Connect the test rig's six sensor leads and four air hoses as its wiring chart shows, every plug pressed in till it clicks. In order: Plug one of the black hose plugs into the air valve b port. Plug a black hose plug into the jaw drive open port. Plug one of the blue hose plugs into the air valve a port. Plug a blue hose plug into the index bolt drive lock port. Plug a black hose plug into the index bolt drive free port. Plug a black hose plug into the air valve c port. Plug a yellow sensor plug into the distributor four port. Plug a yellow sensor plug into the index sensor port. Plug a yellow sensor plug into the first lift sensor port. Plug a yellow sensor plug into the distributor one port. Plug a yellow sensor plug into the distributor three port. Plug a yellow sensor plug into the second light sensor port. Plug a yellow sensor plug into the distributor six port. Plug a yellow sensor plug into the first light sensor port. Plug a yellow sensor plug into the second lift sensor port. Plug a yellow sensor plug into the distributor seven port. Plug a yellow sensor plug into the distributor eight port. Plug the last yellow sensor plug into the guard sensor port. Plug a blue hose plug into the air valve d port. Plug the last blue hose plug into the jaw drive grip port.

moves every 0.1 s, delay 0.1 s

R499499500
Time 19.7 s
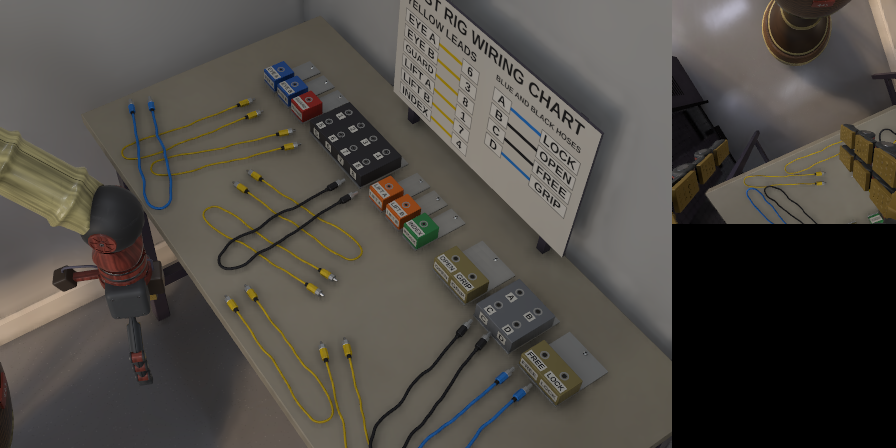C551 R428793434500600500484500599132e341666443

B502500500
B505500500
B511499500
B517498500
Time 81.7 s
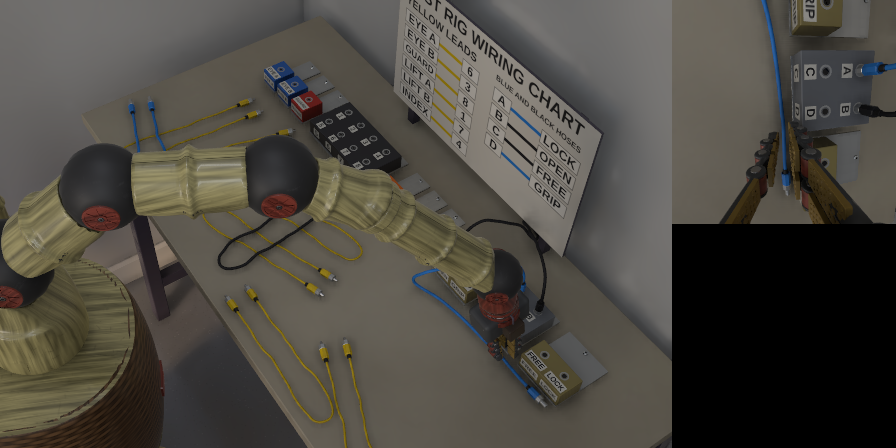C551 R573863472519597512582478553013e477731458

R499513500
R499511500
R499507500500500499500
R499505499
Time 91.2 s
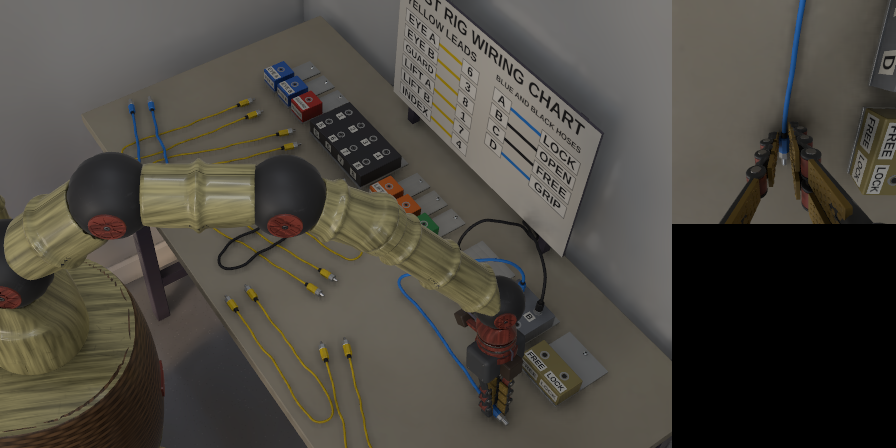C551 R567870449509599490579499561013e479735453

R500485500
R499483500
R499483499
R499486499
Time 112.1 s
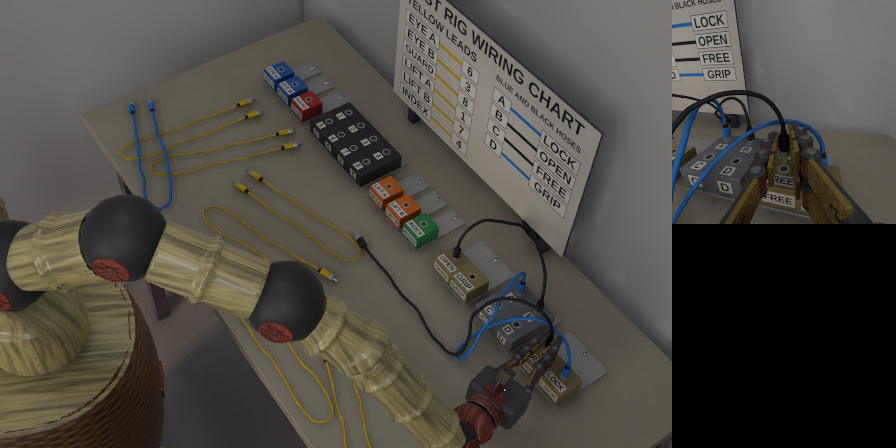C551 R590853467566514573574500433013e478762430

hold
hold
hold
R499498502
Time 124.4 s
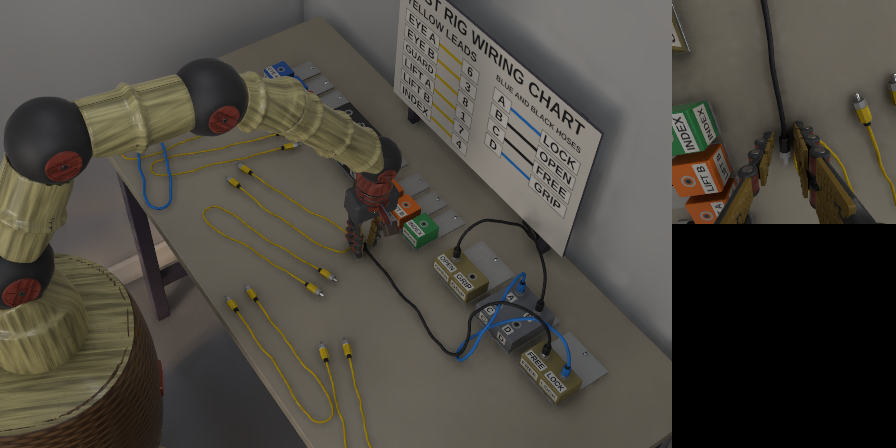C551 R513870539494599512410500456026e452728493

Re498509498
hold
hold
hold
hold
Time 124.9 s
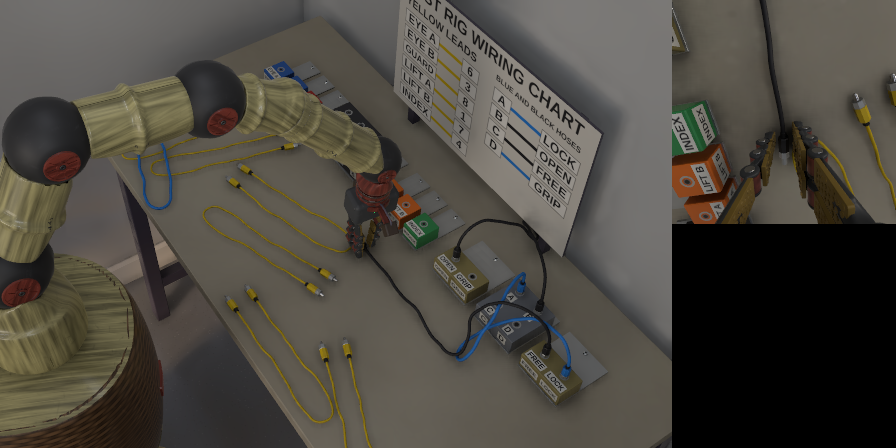C551 R513870539493599511410499456020e451729493

R501500500501500499500
hold
R501497500
R501493499
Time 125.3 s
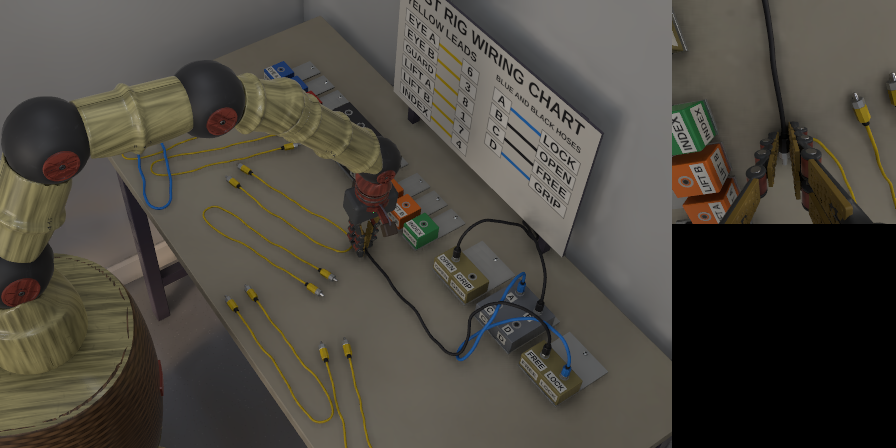C551 R513870539494599512410499456013e451729493

R500488499
R499482498
R499481498
R499484499
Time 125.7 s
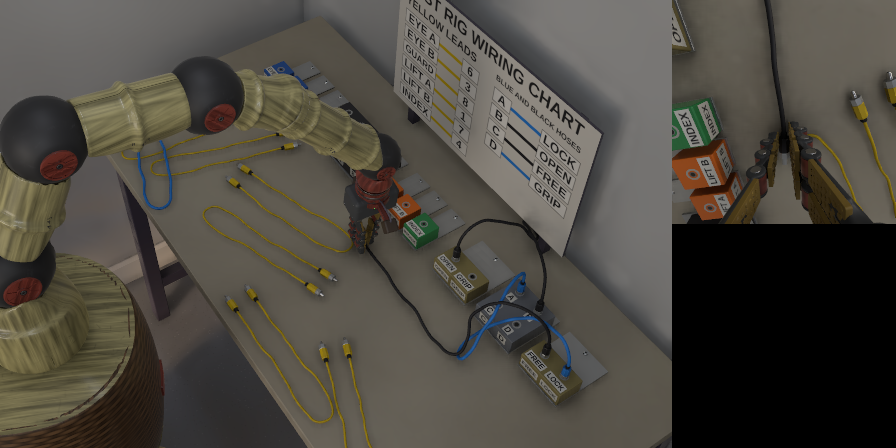C551 R513867539494599512410500456013e450726492

R500490499
hold
hold
R499498499
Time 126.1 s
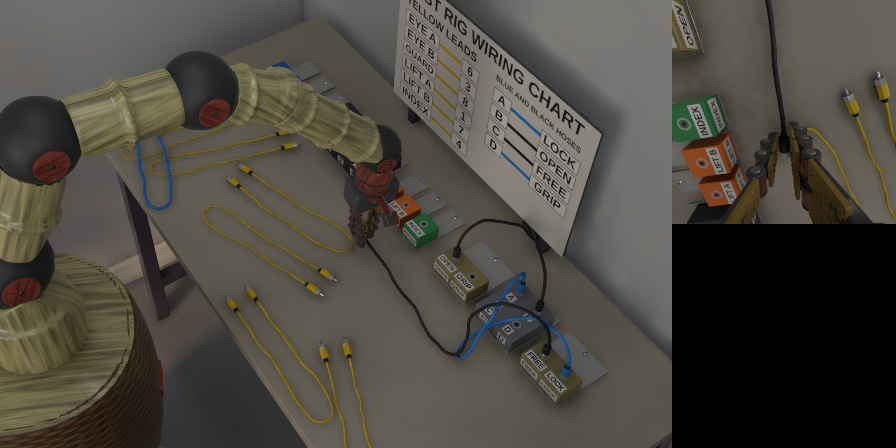C551 R513863539494599512410500456013e449724491

R499497499
hold
R499496499500501500500
R499489499501505502500
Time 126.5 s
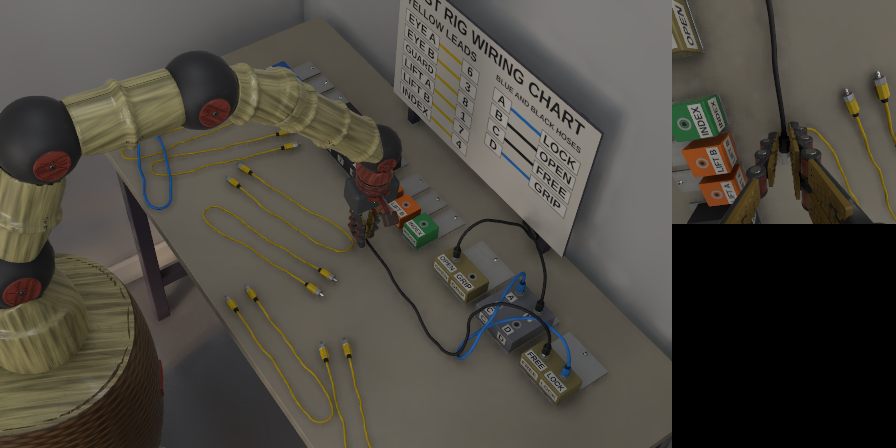C551 R513863539494599512410500456013e449724491

R499481498502510504500
R499474497503516507500
R498471496504521510500
R498471497505524511500
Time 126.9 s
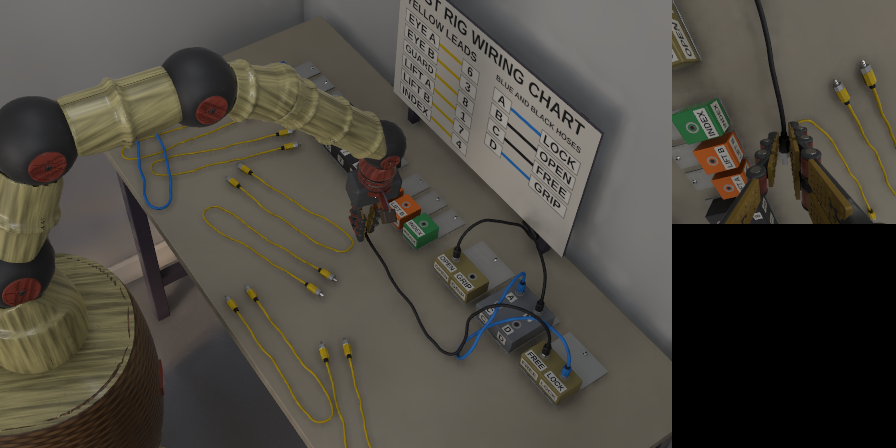C551 R513856539491598516405496470013e448720489

R499473496505525512500
R500475495505526512500
R502478494505526513500
R503481492505526513500
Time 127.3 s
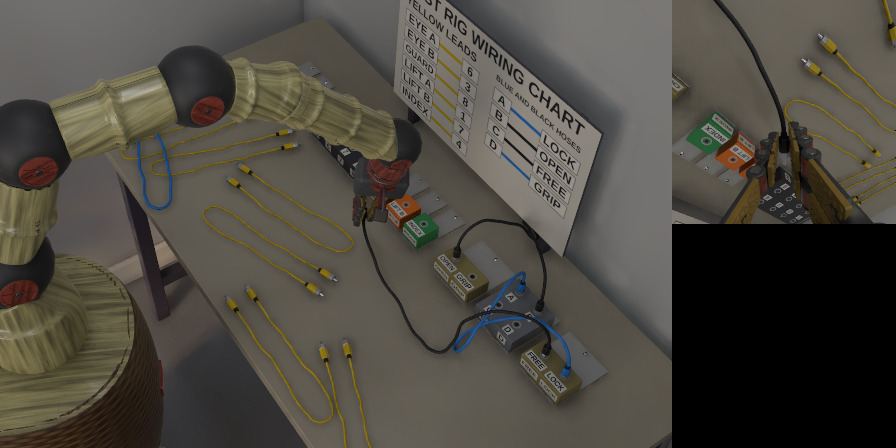C551 R513845538483595527402481505013e449715483

R505483490505526512500
R506486489506526512500
R507489488506526512500
R508491487506526513500
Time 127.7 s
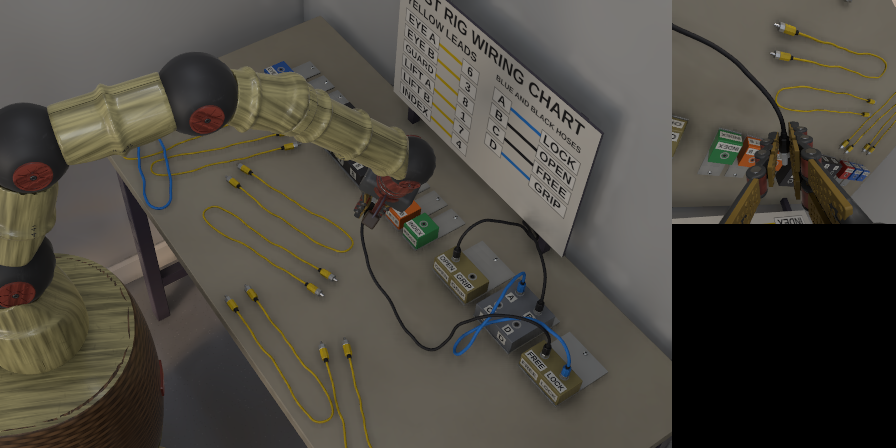C551 R515839534480589542416463539013e450712477

R509494487506525513500
R509495488506525513500
R509496488506525513500
R508497488507525513500
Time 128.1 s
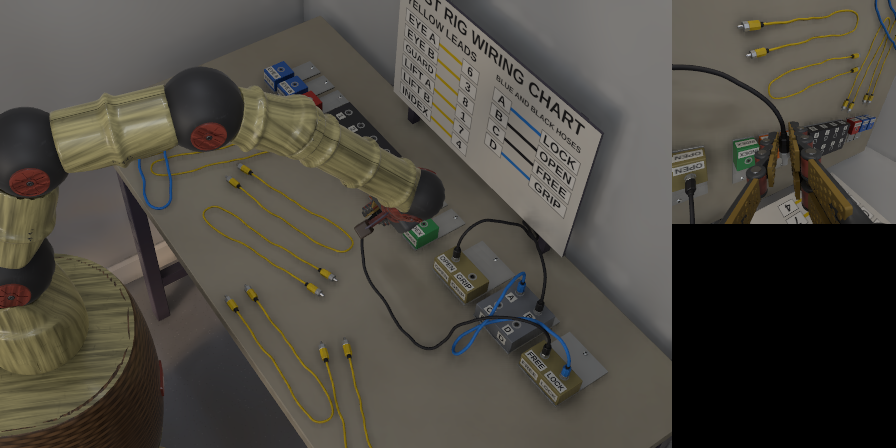C551 R519836530483581556444445562013e453713470

R508498487507525513500
R509498487508525513500
R510498488508525513500
R510499488509524514500
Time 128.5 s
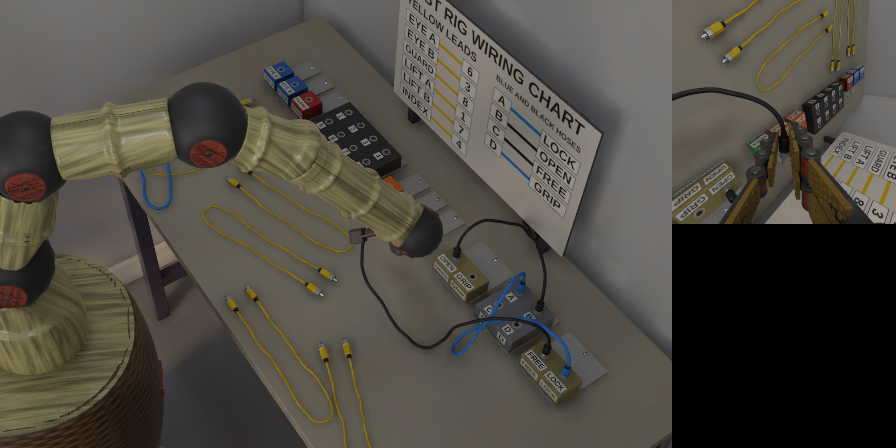C551 R523836525491572569481430569013e454714464

R510499489510524514500
R510500489510523514500
R510500488510523514500
R511499488511523514500
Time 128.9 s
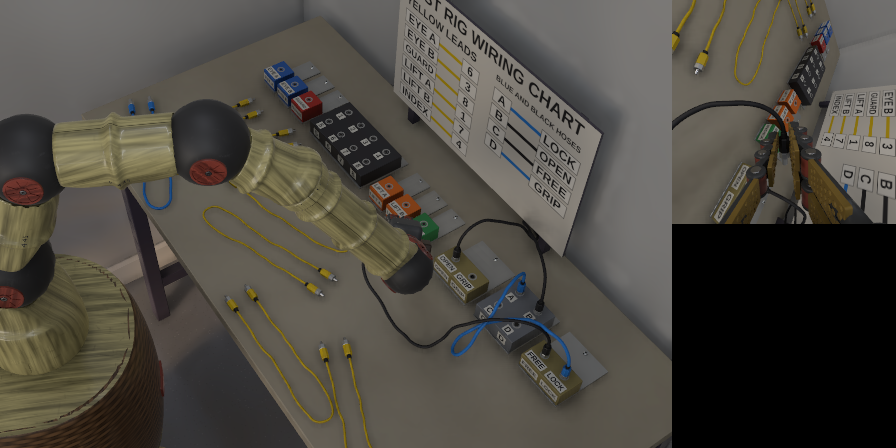C551 R528837520504561579520422559013e455716458

R511500488512523514500
R512500489512522514500
R513500489513522514500
R514501489514522514500
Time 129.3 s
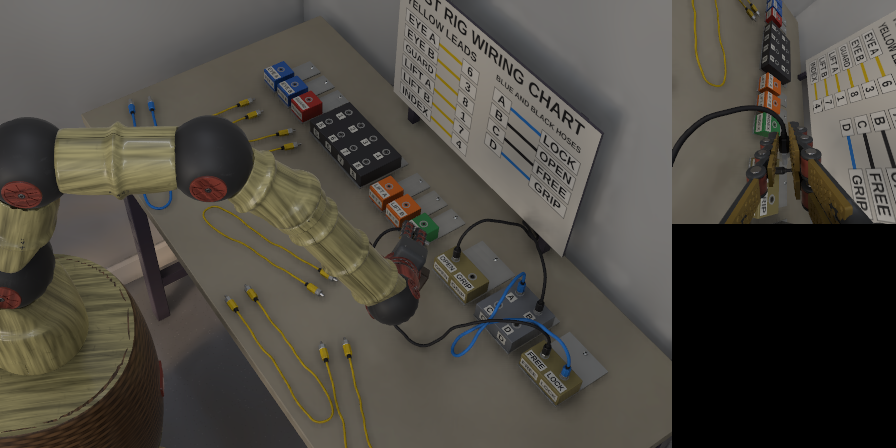C551 R533837516520549585553422533013e456719454

R514502489514521514500
R515501489515521514500
R516501489516521514500
R517503489516520514500
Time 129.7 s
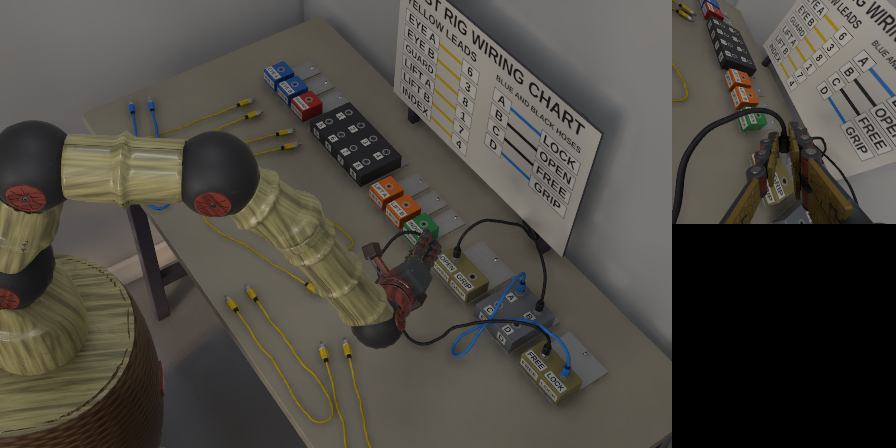C551 R540838511537537585574432497013e458723451

R519503490517519513500
R520504490518519513500
R521506490518519513500
R523507490518519512500
